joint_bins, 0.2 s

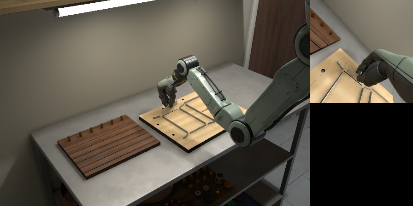R joints -1 21 98 -4 -82 -8, 694 10 65, 0 -15 -99, 99 10 -2, 0, tips 19 47 149, 30 63 150, 8 64 149, -13 52 68. Torso joints 639. Camera -299 771 798, 71 -49 -50, -57 -82 -1

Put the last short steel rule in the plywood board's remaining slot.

128 131 122 128 122 129 0 128 128 128 128 128 128 128 128 128 128 128 128 128
